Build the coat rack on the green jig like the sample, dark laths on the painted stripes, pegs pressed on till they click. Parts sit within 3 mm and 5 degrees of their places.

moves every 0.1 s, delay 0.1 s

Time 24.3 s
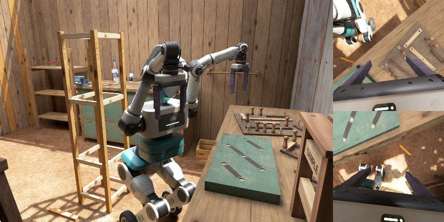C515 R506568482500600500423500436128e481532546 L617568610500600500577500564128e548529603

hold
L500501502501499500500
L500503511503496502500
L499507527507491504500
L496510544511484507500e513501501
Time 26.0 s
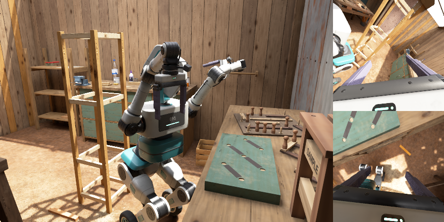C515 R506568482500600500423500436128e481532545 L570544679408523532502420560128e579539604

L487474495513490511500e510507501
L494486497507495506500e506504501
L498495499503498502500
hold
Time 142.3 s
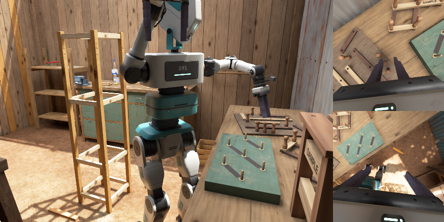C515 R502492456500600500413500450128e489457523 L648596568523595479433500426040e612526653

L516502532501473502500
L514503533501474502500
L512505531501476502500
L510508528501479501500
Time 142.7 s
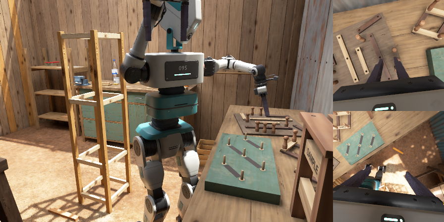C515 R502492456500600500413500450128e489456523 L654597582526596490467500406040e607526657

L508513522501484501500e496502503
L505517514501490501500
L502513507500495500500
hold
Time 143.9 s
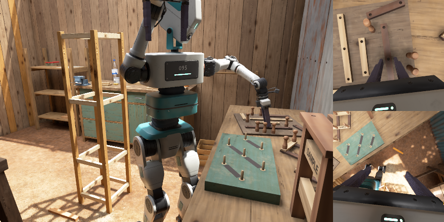C515 R502492456500600500413500450128e489456523 L660617590526597497488500401040e610525654

L503508500
L500503500
hold
L500500500500500500461
hold
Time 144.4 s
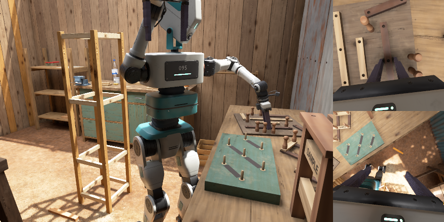C515 R502492456500600500413500450128e489456523 L662622590526597497488500401040e612527653

hold
hold
hold
hold
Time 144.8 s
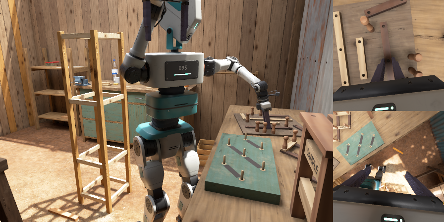C515 R502492456500600500413500450128e489456523 L662622590526597497488500401025e612527653

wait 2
L500485500
L500469499
L499456499
L497450494500502500500e492500505
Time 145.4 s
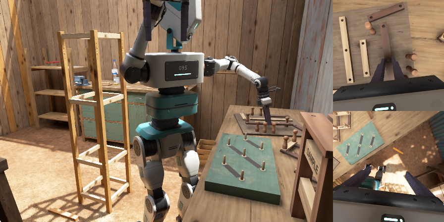C515 R502492456500600500413500450128e489456523 L662613590526597497488500401025e610526655

L487458475500508500500e505504496
L477471455501513500500e522504484
L471485443501516500500
L469495440500517501500
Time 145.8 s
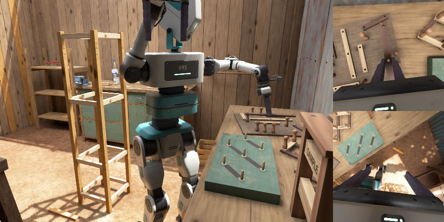C515 R502492456500600500413500450128e489456523 L655596576526596494475501403025e612527653

L467499441499517501500
L465500442499517500500
L464500442500517500500
L464500442500517501500
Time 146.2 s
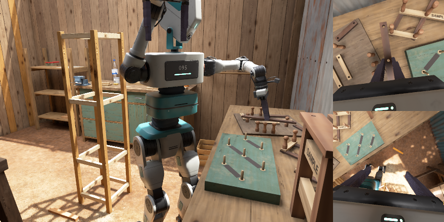C515 R502492456500600500413500450128e489456523 L640596551523597488451501413025e627527637

L463500443499517501500
L461500445499517500500
L460500445499518500500e514500437
L460500445499518500500e507499436
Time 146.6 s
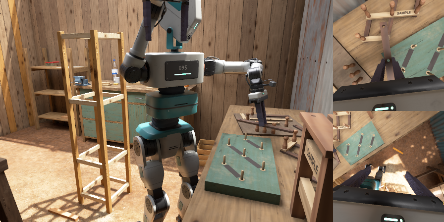C515 R502492456500600500413500450128e489456523 L624596526519597483430501428025e638528611

L459499446499517500500e502499437
L457500447499517501500e496500438
L457500448499517501500
L457500450500517500500
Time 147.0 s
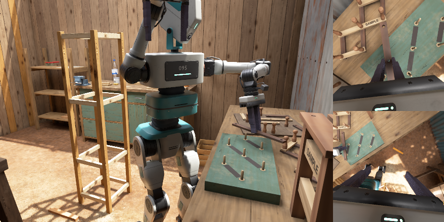C515 R502492456500600500413500450128e489456523 L606596502513597478414500449025e640528582

L459501455500516500500
L464504461499513500500
L476511474498509500500
L487516486499505500500
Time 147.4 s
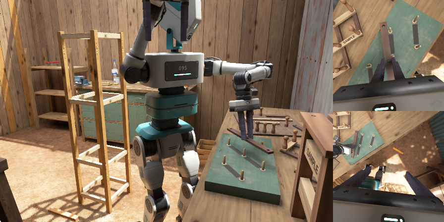C515 R502492456500600500413500450128e489456523 L590597483509597476405501468025e632529559

L495512494499502501500
hold
hold
L500500501
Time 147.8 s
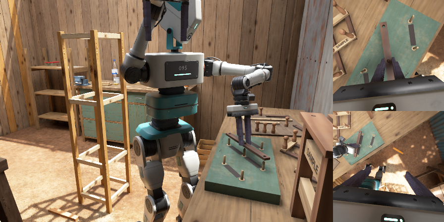C515 R502492456500600500413500450128e489456523 L587602481507597475404500471025e631532556

hold
L500505501
L500508501
L500508501
L500507500
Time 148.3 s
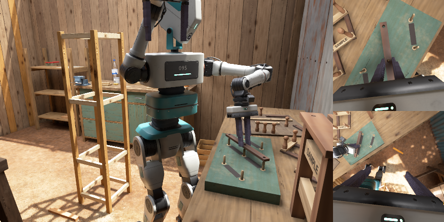C515 R502492456500600500413500450128e489456523 L587603481507597475404500471025e631533556

L500507500
L499507500
L500510500e500501500
L500514500
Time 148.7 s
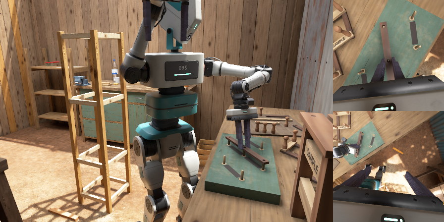C515 R502492456500600500413500450128e489456523 L587607482507597475404500471025e630534556

L500514500
L500513500
L500509500
L500505500
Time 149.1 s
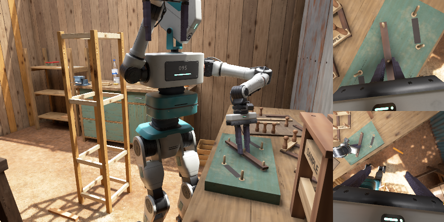C515 R502492456500600500413500450128e489456523 L587612482507597475404500471025e630536556

L500502500
L500501500
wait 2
L500501500500501500515
hold
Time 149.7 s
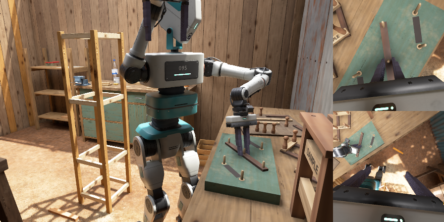C515 R502492456500600500413500450128e489456523 L587614482507597475404500471025e630537556

hold
hold
L501493500
L500479500
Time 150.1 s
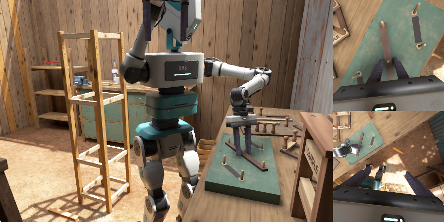C515 R502492456500600500413500450128e489456523 L587614481507597475404500472040e630537556

L505467504
L514462512
L527467523499501500500
L539480534499502499500
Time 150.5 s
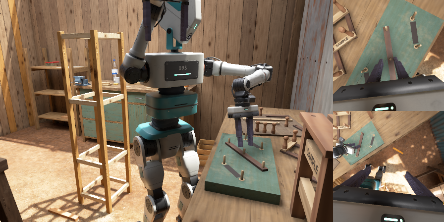C515 R502492456500600500413500450128e489456523 L590602484507596475404500472040e632531559

L547492541499502499500e519492562
L549497542498502500500
L549500543498502500500
L549501543499502499500
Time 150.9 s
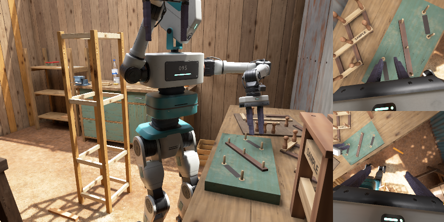C515 R502492456500600500413500450128e489457523 L609596500507596472403500475040e640528586

L549501543499502499500
L550500542499502499500
L550500542498502500500
L549500543498502500500
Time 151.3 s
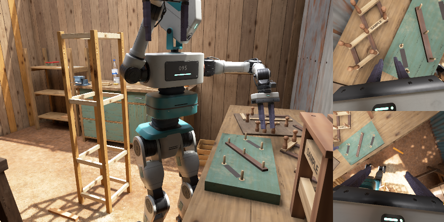C515 R502492456500600500413500450128e489457523 L630596519507595469402500478040e637528614

L549500543499503499500
L550500542499503499500
L550500542498502499500
L549499543498502499500e485500524
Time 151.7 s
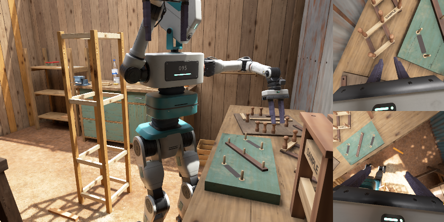C515 R502492456500600500413500450128e489457523 L652596538506594466402500482040e629527634

L549500543499502499500e489502516
L549500542499503499500e494501510
L549500542498503499500e497500505
L549500543498502499500e501501500
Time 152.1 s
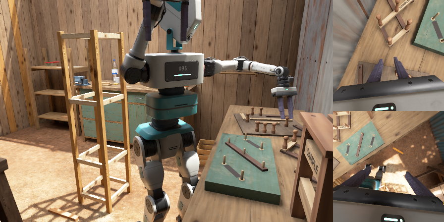C515 R502492456500600500413500450128e489457523 L673596557505593463401500485040e624527641

L549501543499502499500e505502494
L549500542499502499500e510501487
L547502540499502499500e513501481
L542507536499502499500
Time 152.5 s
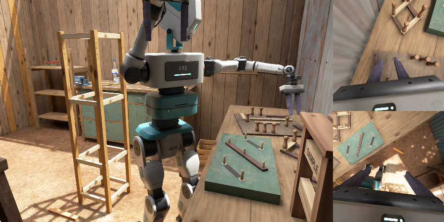C515 R502492456500600500413500450128e489457523 L694596576504591460401499488040e626527639

L532513527499501499500
L520519517500501499500
L511517509
L505509503
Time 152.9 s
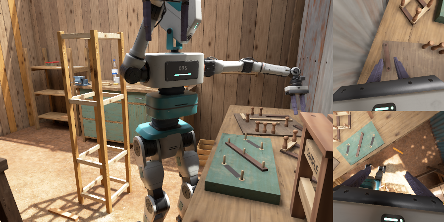C515 R502492456500600500413500450128e489457523 L708601588503590457400499491040e632528628

hold
hold
hold
L501515494
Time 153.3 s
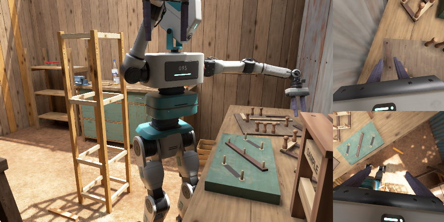C515 R502492456500600500413500450128e489457523 L709603588504591458400500491040e633529626

L501529487
L502534484
L502532486
L501526489
